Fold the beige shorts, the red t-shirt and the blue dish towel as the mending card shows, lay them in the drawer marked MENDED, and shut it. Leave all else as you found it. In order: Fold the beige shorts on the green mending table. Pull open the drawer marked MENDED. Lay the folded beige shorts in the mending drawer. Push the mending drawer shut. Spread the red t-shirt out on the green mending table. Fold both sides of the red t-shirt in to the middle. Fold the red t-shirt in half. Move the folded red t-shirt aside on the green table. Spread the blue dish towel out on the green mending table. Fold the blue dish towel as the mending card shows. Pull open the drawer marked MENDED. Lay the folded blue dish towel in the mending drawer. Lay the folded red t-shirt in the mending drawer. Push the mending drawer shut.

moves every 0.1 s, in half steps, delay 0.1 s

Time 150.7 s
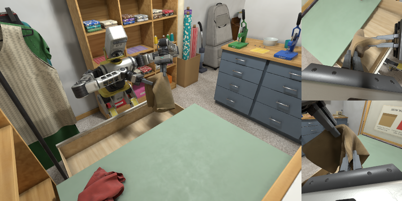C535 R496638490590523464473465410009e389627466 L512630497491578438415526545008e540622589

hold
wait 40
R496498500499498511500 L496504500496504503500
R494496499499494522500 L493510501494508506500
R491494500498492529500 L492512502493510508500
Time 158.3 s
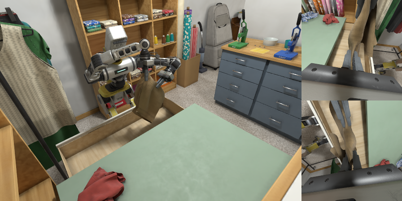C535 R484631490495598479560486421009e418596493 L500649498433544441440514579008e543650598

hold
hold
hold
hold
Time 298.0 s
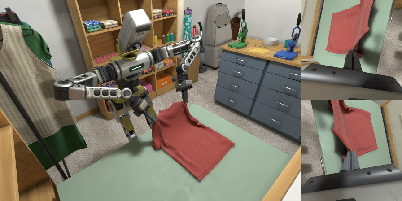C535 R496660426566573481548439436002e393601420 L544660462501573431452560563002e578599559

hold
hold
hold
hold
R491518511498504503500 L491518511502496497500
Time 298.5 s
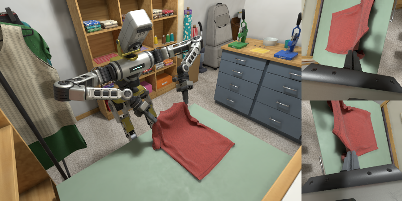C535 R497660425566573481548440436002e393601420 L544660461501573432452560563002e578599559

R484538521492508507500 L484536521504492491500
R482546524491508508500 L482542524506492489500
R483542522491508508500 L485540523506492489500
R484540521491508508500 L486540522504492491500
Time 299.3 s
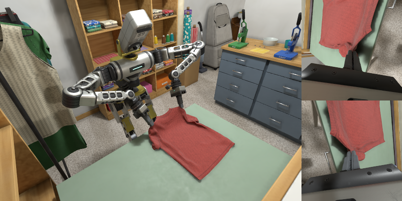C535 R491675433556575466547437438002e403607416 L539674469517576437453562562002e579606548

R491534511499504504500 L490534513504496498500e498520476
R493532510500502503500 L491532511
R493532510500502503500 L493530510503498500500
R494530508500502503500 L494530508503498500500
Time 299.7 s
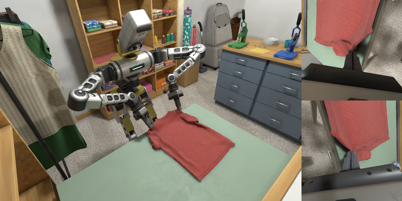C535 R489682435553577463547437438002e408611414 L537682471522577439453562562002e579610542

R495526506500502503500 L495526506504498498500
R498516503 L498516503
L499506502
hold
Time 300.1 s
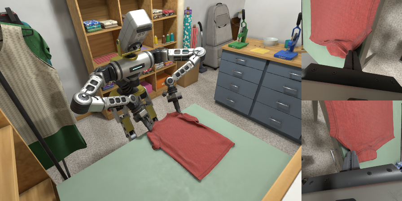C535 R488688437551577462547438437002e411615414 L536687473523578441452562563002e579613539

hold
hold
hold
R501500498
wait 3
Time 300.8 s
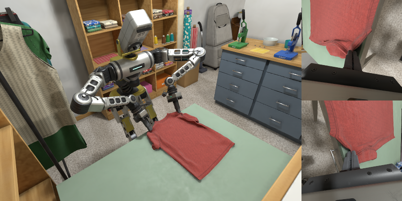C535 R488688436551578462547438437002e410615414 L536687473523578441452562563002e579613539

R500498500499500502512 L500500500500500500512
hold
R500498500500500500500 Le502510507
hold
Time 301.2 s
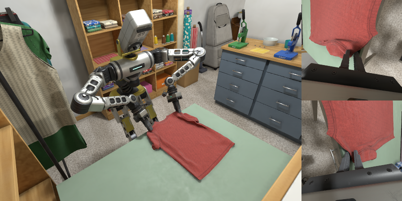C535 R488687436550578462548438437014e411615414 L536687473523578441452562563014e579613539

hold
L500498500
hold
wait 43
R500500500500500500514 L500500500500500500514
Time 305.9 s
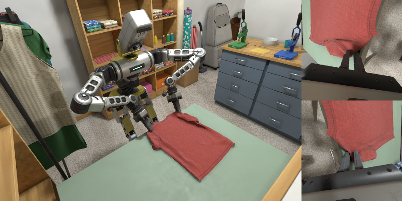C535 R488687436550578462548438437014e411615414 L536687473523578441452562563014e579615540

R500498500 L500498500
R499494502505500504500 L500494503505500504500
R499490502513500510500 L499488504513500510500
R496482502517500513500 L498484506517500513503
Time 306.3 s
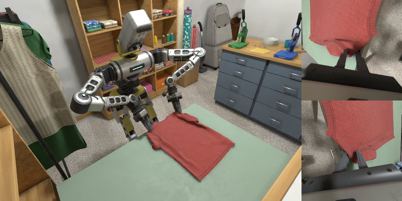C535 R488687436550579463548440436028e410614414 L536686473522579442452560564028e579614541

R494476505521500516500e489456504 L498478506519500515500
R491470508521500516504e488454506 L497472508521500516500
R490466507519500515500e488454509 L497466510521500516500
R491472506516500512500 L497472510516500512500
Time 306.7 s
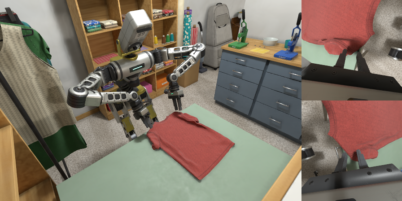C535 R486681438540589476554456428032e408603416 L535681475512589456446543572031e579604544

R495484504 L498486506
hold
hold
hold
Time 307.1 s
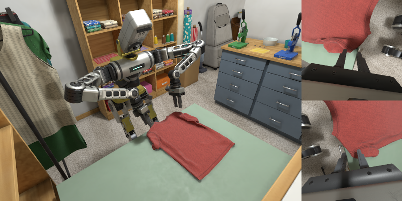C535 R485678438536591481556462426032e407601416 L535678476509591460444538574031e578602545

hold
R507480490503514500500 L497482498501486506503
R516460482504528501503 L495464494503474510500e493474492
R521452479504534501500 L494458491504468511500
R521458479506534499500 L493460490504468511500
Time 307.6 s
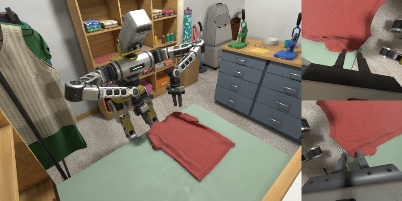C535 R488672436533592478546464419035e409598417 L534673475509592462434534567034e577598543

R523466477506534499500 L492470491504466511500
R523476477506532499500 L492480491504468511500
R524488475507534498500 L492490491503472510503
R525498474506534495500e527496501 L492496491501474508500
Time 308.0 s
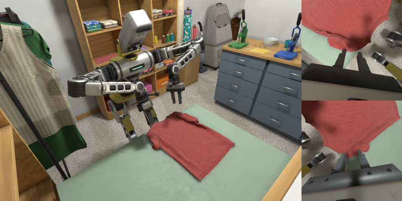C535 R492666432528593475527467409035e413595417 L533668473510594467419527552034e576596540

R527502475508534493500e527498501 L490500493500476507500
R528500473508534493500 L490502493501478508500
R529500472508534493500 L490502493502478507500
R529500472506534492500 L490500493502476507500
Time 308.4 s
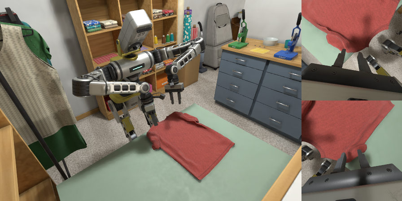C535 R498666425525593473498473404035e419596417 L531667471510595470408521535037e575596535

R531500473506536492500 L489500491501476506500
R533500473508536493500 L489500491500476507500
R535500471508534493500 L489500491501478508500e492494484
R533500470508534493500 L489500494501478508500
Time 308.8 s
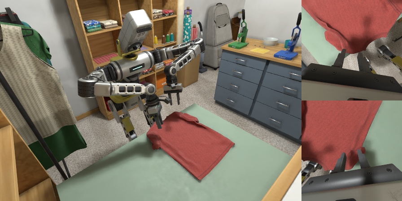C535 R505666419523593472472479406035e426597417 L528667469510596473403516518037e573596532

R535500471508534493500 L488500493501476506500
R537498471505534494500 L488500493502476507500
R537500471505534494500 L489500492502478507500
R539500469508534493500 L489500491501478508503
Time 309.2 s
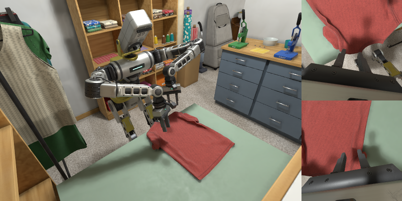C535 R512666414520594472451485414035e431598417 L526667468510596475401511503037e572595529

R540500468508534493500e538504509 L486500492500476507500
R540500468508534493500 L488500493500476507500
R543498467506534492500 L488500493502476507500
R543500467506536492500 L486500492502478507500
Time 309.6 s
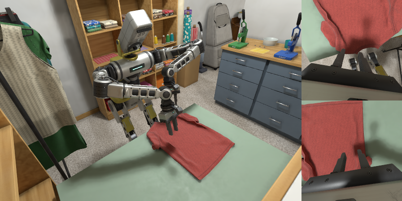C535 R520666407517594472430492429035e440600419 L523667466509597477401506486040e571595525

R546500467506534492500 L483500492501478508500
R543500467508532493500 L486500495500478507500
R526500479504520495500 L492500497500486503500
hold
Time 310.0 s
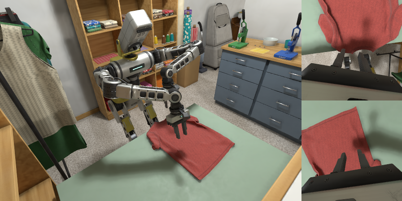C535 R530666399515595474413500450035e451604423 L520667465507598480405500468040e569596522

R501498498 L498500499500500500500
R501498498500500500500
R500500500
hold
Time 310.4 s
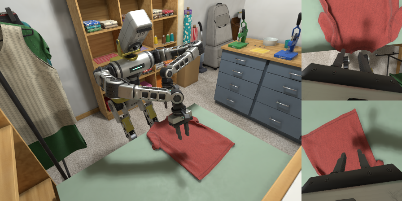C535 R531666399515595473413500451035e451604423 L520667465507598480406500467040e569596521

hold
B505500500
B517500500
B532500500
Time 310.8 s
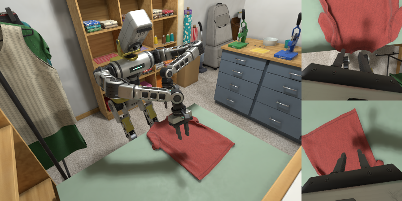C535 R531666398515595473413500451035e453604421 L521667464507598480405500467040e571596519

B545500500
B552500500
B551500500
B542500499
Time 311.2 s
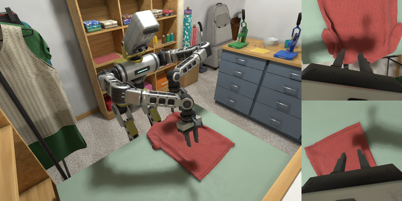C535 R543666383515595473413500451035e465604405 L532667448507598480405500467040e583596503

B528500499
B511500502
B500500511
B497500527
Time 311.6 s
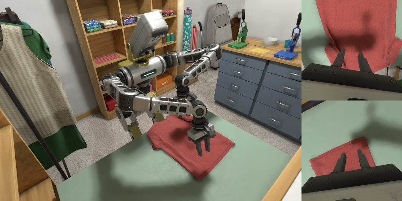C535 R550666374515595473413500451035e470604398 L539668440507598480405500467040e588596497

R502500501 L502500501 B499500544
R504502501 L504500501 B500500557
B500500564
R501498501 B500500565
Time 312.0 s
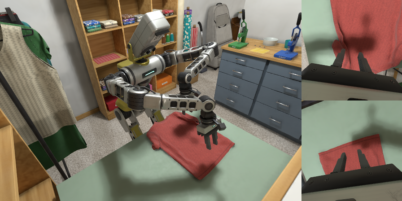C535 R564666385518595475419500442035e482604400 L546667449509598481410500457040e588596511

B501500559
B501500547
B500500531
R497500500 B500500513
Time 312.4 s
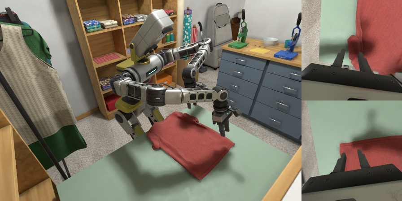C535 R584666403522595479430500428035e501604403 L555667463512598483419500442040e586596531

R496500498 L499500498
hold
hold
L498500501
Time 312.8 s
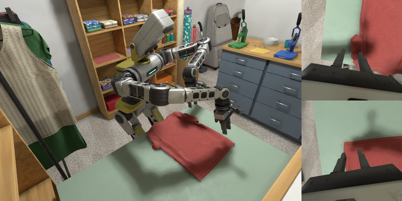C535 R586666405523595479432500427035e503604403 L556667464513598483420500440040e585596534

hold
hold
hold
R518524495502506499500 L492522498500498500500
R535550491503510498500 L483544500
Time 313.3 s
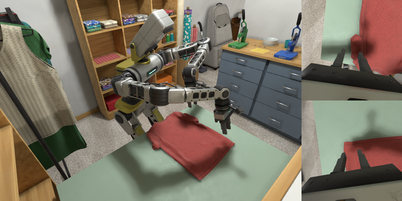C535 R586666405523595479432500427035e503604403 L556667464513598483420500440040e585596533

R539560490503512498500 L481554501501498502500
R535552491502514496500 L483548500498496501500
R524546493502514496500 L487544499498496501500
R517542496502512496500 L493540500
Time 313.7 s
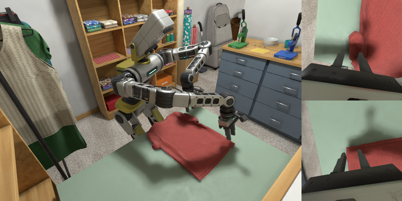C535 R594678403523595479425503434035e511614411 L552678464513598483422500438040e585602528

R508538497502508499500 L497536499500498500500
R503534501 L499532498
R500530500 L500528500
R500526500 L501526502
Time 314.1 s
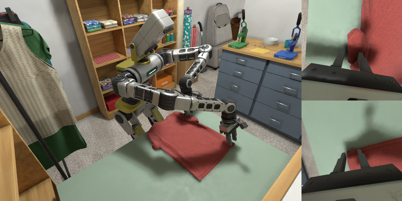C535 R596685402522595479422505438035e513618413 L551685464513598484422500437040e586606526

R500522500 L500522500e499506496
R500518500 L500518500
L500510500
R500508500
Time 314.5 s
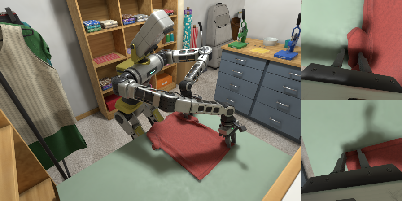C535 R596690402522595479422505438035e513621414 L551690464513598483422499437040e585608525

hold
hold
R500510500494502509500 L500506500497502507497
R500510500489502515493 L497506499494502512493
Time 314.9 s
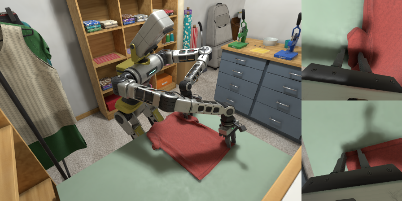C535 R596690402522595479422504438035e513621414 L551690464513598483422499437040e585608526

R498510501491502511500 L498506501494500509500
R497508499498502504490 L497506499498500504492
L496504498
R496510498499500503495 L499506498502500499496
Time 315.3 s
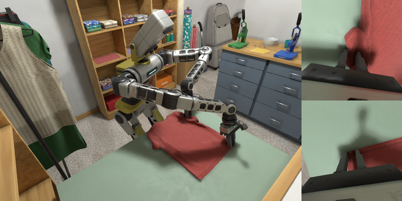C535 R596690402516595473421496439024e517622420 L550690464507598479422492438025e587610529

R495508496 L498506497
R494508495501500502495 L496506498502500499494
R494510495 L495506496
R494508495500500500495 L496506498501500502495
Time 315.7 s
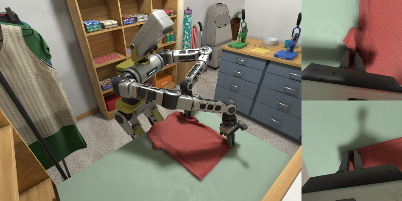C535 R595690402515595473421495439014e517622419 L550690463507597479422492438015e586610528

R492508496 L496506498
R492508496499500503497 L496506498502500499497
L495506496502500499500
R495510496501500502500 L496506498
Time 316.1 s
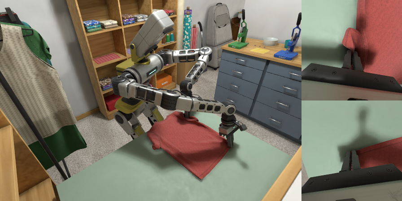C535 R594690401515595473421495439004e516622417 L549690462507598479422492438006e586610527

R494508495 L496506498501500502495
R492508496 L496506498
hold
hold
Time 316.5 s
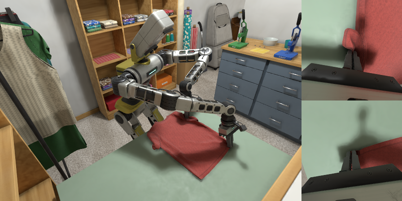C535 R593690401515595473421495439004e515621416 L548690462507598479422492438003e586610526

hold
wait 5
R496496498503500498500 L497488499
R495484496507500493500 L494470499
R493476493508500490500 L492462496
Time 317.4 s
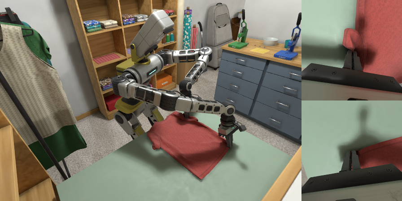C535 R593689400516595474421497439004e514621415 L548688462507598480422492438003e586609526

R494476495508500490500 L492464496
R493482493509500489500 L490468492502500496500
R490484492510500486500 L486470490504500495500
R486486490511500485500 L480474489505500494500
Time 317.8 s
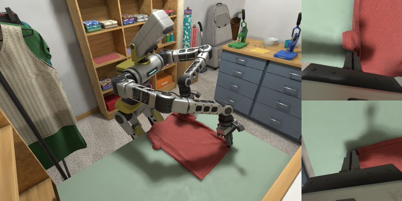C535 R591685399525595480421508439004e509617407 L546681461508598481422494438003e585605525

R486488490511500485500 L479476488505500494500
R485490489511500485500 L476482487505500494500e480476460
R485494489513500486500 L475488485504500492500
R485498489513500486500 L474496484504500492500
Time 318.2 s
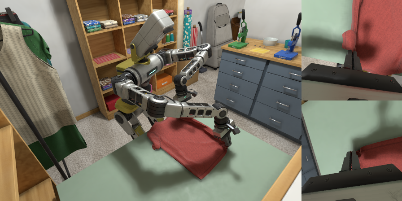C535 R588682397535593488423521440004e500615399 L541676458513598484422500438003e581601518

R485504489513500486500 L474504484505500494500
R485506489510500486500 L473508482505500494500
R486508490510500486500 L471510483506500491500
R488508489510500486500 L473512482506500491500
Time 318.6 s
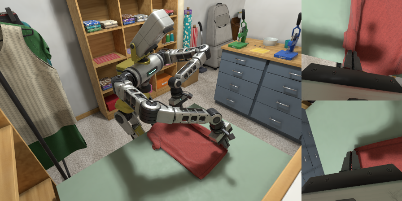C535 R585683394544589495426534442004e492617392 L535677454518598488422507438003e576599509

R488508489510500486500 L477514484505500494500
R490510492509500489500 L479514488504500495500
R491508494509500489500 L480514489504500495500
R491508494508500490500 L482518488503500493500
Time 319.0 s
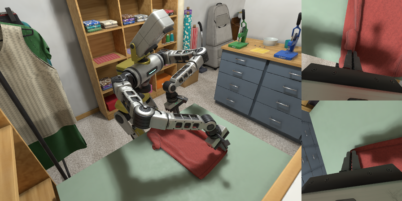C535 R583685392554584502430546446004e483621388 L530680451523597492423513438003e569601498

R491510494508500490500 L485520489504500495500
R495510496508498490500 L487522492504500495500
R494510495508500490500 L488522494504500495500
L492514496
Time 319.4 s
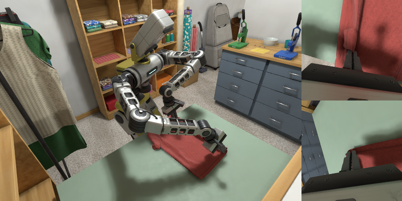C535 R581687391560580507434554448004e478624386 L527684449527596495423518438003e564604493

R497504499
hold
hold
R500500500
